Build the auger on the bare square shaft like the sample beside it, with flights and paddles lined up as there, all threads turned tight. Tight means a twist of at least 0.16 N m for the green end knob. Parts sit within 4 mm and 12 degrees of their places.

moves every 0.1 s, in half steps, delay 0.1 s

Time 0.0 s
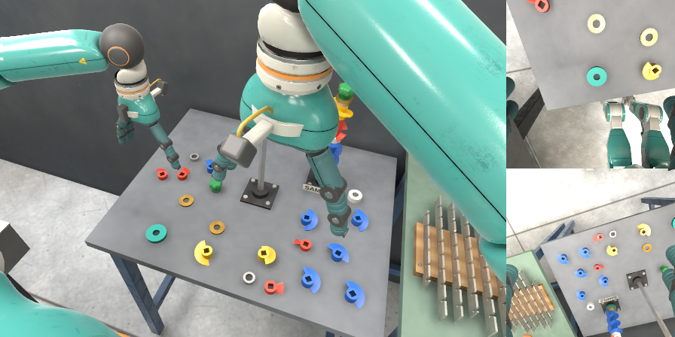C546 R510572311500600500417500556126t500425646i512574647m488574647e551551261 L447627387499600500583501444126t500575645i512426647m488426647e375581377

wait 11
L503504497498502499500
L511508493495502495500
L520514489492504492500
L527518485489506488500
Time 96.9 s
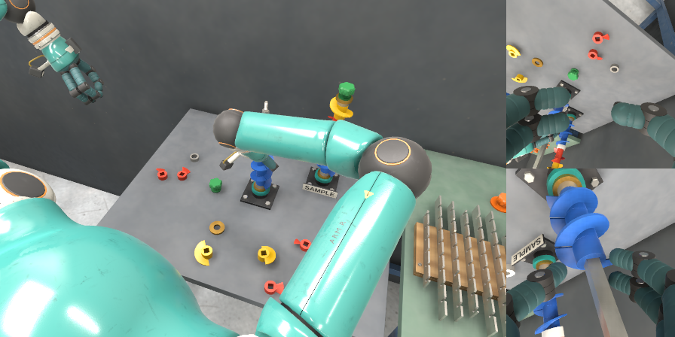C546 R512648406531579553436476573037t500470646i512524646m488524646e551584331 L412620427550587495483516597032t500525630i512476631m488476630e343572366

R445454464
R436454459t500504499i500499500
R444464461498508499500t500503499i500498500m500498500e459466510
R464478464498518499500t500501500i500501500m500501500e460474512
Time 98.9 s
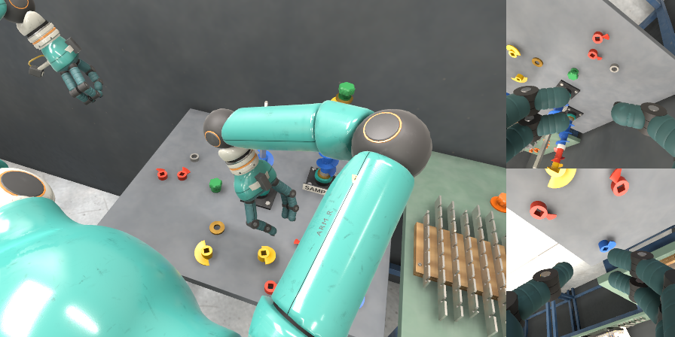C546 R520648353547583469576480562030t500476645i512523646m488524647e545571329 L412620427550586495482516597032t500525630i512476631m488476630e343571366

R555532472501556504500
R555532474501556504500
R558532475502558501500
R559532479502558501500e547520459
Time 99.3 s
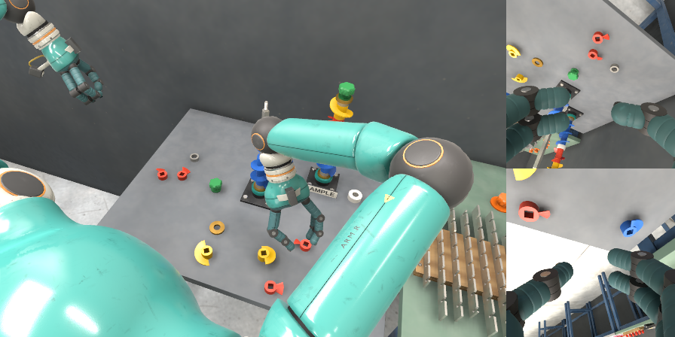C546 R532655347529584454595481525030t500476645i512523646m488524647e557576322 L412620427550586495482516597032t500525630i512476631m488476630e343571366

R559534479502558501500e543518458
R559534481502558501500
R559534481502556500500
R559534479502556500500
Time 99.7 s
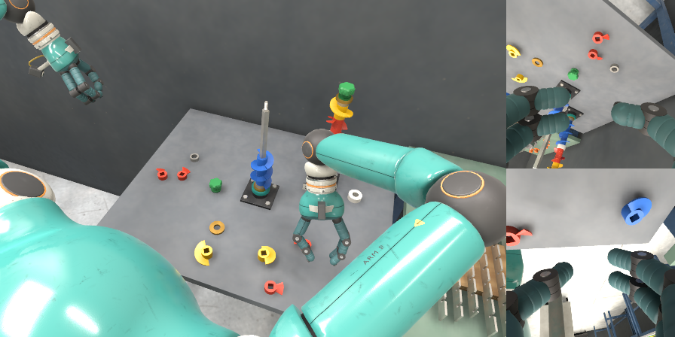C546 R544663342506585447597482482030t500476645i512523646m488524647e567581312 L412620427550586495483516597032t500525630i512476631m488476630e343572366

R559534479502556501500
R558534477502558501500
R557534473502556500500
R553530472504552499500
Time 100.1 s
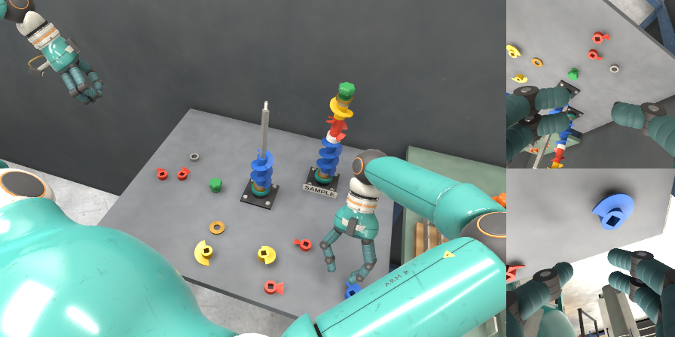C546 R556670336483585451580483443030t500476645i512523646m488524647e575586301 L412620427550586495482516597032t500525630i512476631m488476630e343572366

R539524476504542499500
R524516481502528500500
R512508491500514498500
hold
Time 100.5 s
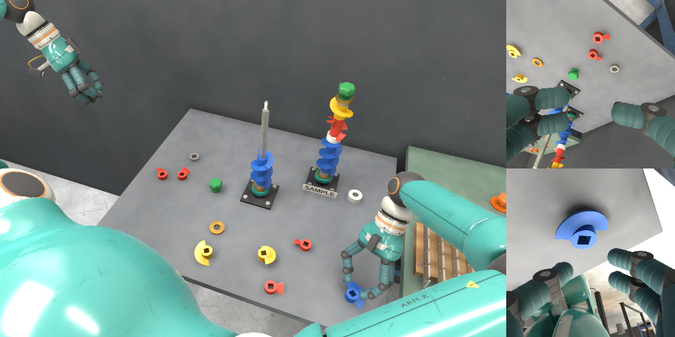C546 R563675331471586459562484423030t500476645i512523646m488524647e580589290 L412620427550586495482516597032t500525630i512476631m488476630e343572366

R500498500500500500500
hold
R498500500
R494506500500498500500
